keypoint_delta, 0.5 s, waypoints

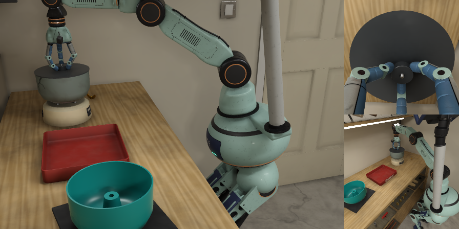R -419 369 1371, 0 100 0, -98 0 19, 34, tips 0 -24 146, 22 13 146, -22 13 146. Base. Camera 585, 0 38 92, 100 0 0

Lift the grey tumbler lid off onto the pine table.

R501479508483500490512500484t500515493i478487489m520489490 B500500500
